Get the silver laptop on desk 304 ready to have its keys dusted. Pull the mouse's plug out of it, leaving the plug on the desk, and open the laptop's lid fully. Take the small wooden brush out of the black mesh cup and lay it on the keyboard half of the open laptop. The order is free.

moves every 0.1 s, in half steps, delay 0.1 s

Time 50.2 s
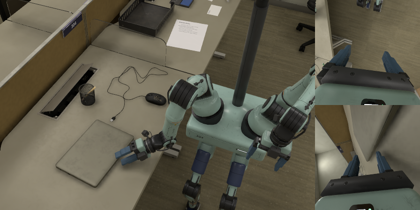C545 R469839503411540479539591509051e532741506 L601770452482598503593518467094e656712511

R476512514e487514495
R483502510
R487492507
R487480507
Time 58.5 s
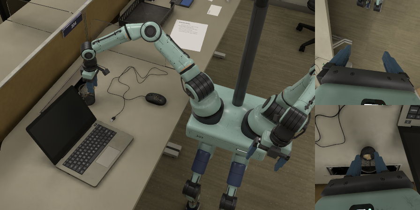C545 R431825599500600500475500403040e502743607 L601770452482598503593518467094e656712511

R500502500500500500460
hold
R500500500
hold
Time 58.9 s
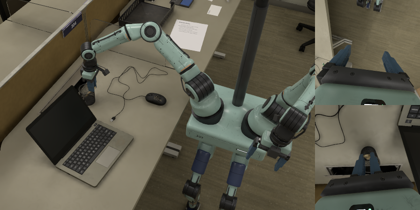C545 R431825599500600500475500403018e502743607 L601770452482598503593518467094e656712511

hold
hold
hold
R504486498500500500509
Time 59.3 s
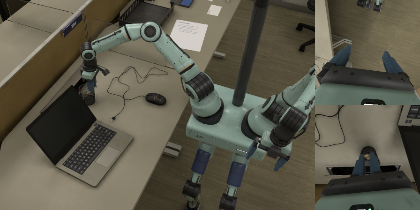C545 R431825599500600500475500403018e502743607 L601770452482598503593518467094e656712511

R508470497500498502500
R519442496
R525420493500496504500
R533404489502496504500
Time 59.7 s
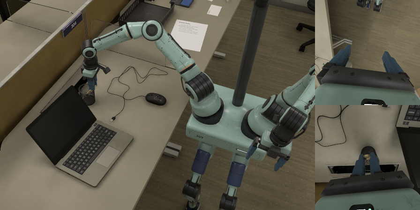C545 R432821599499600500476500403019e504740606 L601770452482598503593518467094e656712511

R538402486502494504500
R547418471501492506500
R557442456501490508500
R567474435501488510500
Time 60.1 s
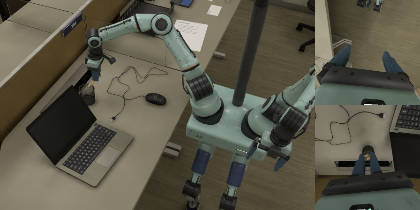C545 R439804596495600501479500402019e514728601 L601770452482598503593518467094e656712511

R575496424501486510500
R578512414501484512500e574462490
R578516408500484514500e571476510
R565524400500482520500e555484510
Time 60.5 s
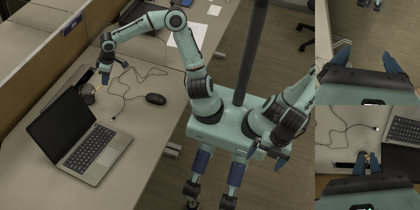C545 R452801583488599501487500401019e528717594 L601770452482598503593518467094e656712511

R546532394499482524500e535486494
R520544387499482530500e509486469
R502552384496484534500
R494554387496484534500
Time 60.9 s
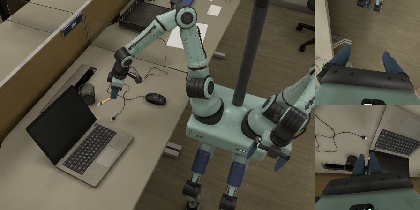C545 R460807565474597500498499400019e535714593 L601770452482598503593518467094e656712511

R492552390494484534500
R493548401495486530500
R497542415495488526500
R498536429496490520500
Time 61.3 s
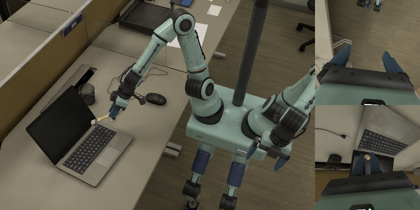C545 R459816545455589495508498400019e531712578 L601770452482598503593518467094e656712511

R497530437496490518500
R495532431496490522500
R493536419497488526500
R492542405495488530500
